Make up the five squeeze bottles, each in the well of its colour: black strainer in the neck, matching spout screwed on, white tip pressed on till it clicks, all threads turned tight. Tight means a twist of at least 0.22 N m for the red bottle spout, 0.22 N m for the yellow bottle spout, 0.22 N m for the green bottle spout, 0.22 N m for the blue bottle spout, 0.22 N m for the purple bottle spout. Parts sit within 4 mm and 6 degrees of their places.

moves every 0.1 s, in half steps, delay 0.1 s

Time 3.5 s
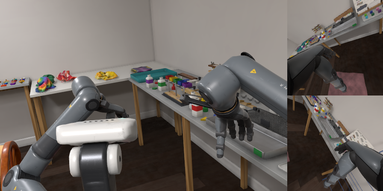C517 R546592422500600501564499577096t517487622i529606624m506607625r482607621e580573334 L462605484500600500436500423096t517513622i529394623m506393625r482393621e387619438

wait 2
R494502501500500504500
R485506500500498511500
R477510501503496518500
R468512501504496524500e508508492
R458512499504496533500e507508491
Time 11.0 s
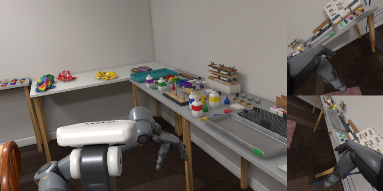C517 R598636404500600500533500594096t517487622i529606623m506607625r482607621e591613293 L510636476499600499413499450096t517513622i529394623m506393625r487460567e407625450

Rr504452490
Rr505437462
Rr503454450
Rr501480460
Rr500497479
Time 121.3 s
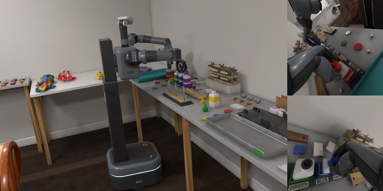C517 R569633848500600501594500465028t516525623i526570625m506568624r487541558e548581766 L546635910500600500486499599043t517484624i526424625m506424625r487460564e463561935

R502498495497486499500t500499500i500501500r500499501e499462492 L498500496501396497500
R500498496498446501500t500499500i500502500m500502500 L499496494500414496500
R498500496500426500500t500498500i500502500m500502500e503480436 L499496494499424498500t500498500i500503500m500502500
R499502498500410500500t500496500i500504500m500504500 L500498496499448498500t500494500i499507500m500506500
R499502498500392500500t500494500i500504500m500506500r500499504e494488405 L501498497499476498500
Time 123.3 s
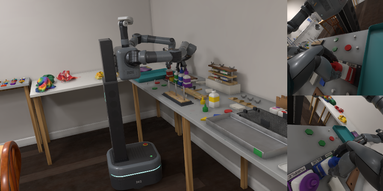C517 R570633848501600501418500558040t517518624i526575625m506576624r487540566e548584761 L547635910500600499555501583027t517477623i525432625m506434625r487460559e481564931

Rt500505500i499494500m500496500 L500498500502558499500t500498500i500502500m500501500r500500501
R499500498499514498500t500504500i499494500m500496501e501492487 L500498500503506501500t500501500i500499500m500499500r500500502e507494495
R498500501499558498500t500499500i500499500m500496501 L499500503503448501500t500501500i500498500m500498500e475488509
R498500501500596500500m500495500 L498502501502410499500t500501500i500498500m500498500
R497500497500604500500m500494500e488474407 L496500500500400500500t500502500i500497500m500498500
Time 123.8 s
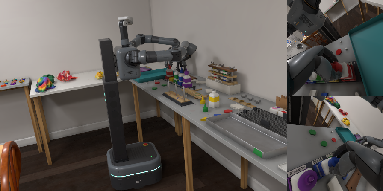C517 R570633848502600499435502576031t516522624i526570625m506570625r487540566e548582751 L547635910500600500564500577032t517479624i526431625m506431625r487460560e480564931

R495500498502600499500t501507499i500495499m500498499e484452424 L497498499500406500500t500506500i501492500m500492500r500500502
R496500500502592499500t501514497i499492498m500497498r500500498 L498500501499414498500t500507500i501493500m500491500r500500504
R496500502503586501500t502520496i499489498m500496498r500500497 L498500501499420498500t500503500m500494500r500500505
R497500503503580501500t502518496i499490498m500495498e491488475 L498500501497422499500t500499500i500499500r500500504
R494500502502584499500t503516496m500494498r500500497e498542486 L499500498500418500500m500501500r500500503
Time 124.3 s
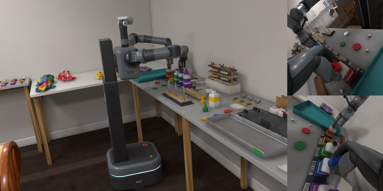C517 R569633847501600498508501600028t516524623i526569625m506568624r487540565e545573739 L546635910500600500495500600046t517485624i526423625m506422625r487460563e465561935

R496500502502594499500r500500497e503584501 L499500498500412500500e456492499
R501498502502596499500 L499498498499412498500
R503498501501590497500r500500497 L499498498501416497500
R500498504499584498500 L497500499499422498500
R500500504500588500500 L499498498499438498500t500496500i499506500m500505500
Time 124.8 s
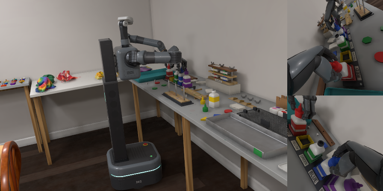C517 R569633848500600500578500563028t516524623i526569625m506568624r487540561e546585741 L546635910499600500426499567043t517483624i526423625m506423625r487460566e446559935

R503502501500600500500r500501498 L499498498499466498500t500495500m500506500
R503502501498614501500 L501498497i499507500m500506500
R501502502498620501500e503480612 L500502500t500496500i499507500m500506500
R499500503496602500500i499489497r500501499e498446597 Lt500496500i499507500m500506500
R500498500495558498500e497456558 Lt500501500i500503500m500506500
